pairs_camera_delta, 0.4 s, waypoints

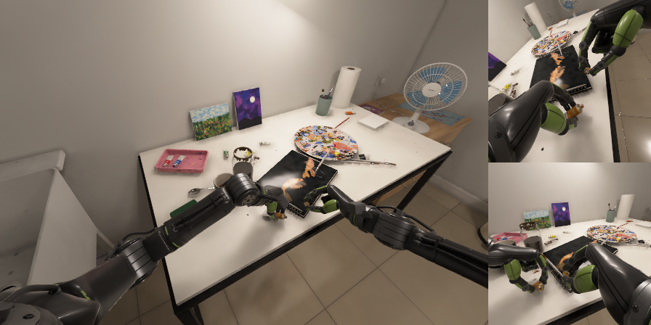R 202 128 620, -64 37 67, 14 -80 58, 7, tips 15 36 125, 24 59 126, 6 57 125, -10 41 59, -22 41 53. L 110 168 658, 26 81 53, -53 57 -63, 18, tips 15 -29 124, 24 -62 126, 6 -62 125, -10 -41 59, -22 -40 53. Camera 589, 0 -76 -65

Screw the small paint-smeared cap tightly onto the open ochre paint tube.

R: position x=-28 y=+4 z=-9 rotation rx=+1.3 ry=-2.0 rz=+4.0 grip=-7 thumb thumb_x=+1 thumb_y=+6 thumb_z=-2 index index_x=-1 index_y=-4 index_z=-1 middle middle_x=+0 middle_y=-2 middle_z=-1 ring ring_x=+0 ring_y=+0 ring_z=+0 little little_x=+1 little_y=+0 little_z=+1 | L: position x=-5 y=-12 z=+0 rotation rx=-7.7 ry=+3.7 rz=-13.3 grip=-14 thumb thumb_x=+0 thumb_y=-8 thumb_z=-1 index index_x=-1 index_y=+4 index_z=-1 middle middle_x=+1 middle_y=+3 middle_z=-1 ring ring_x=+0 ring_y=+1 ring_z=+0 little little_x=+0 little_y=+0 little_z=+0
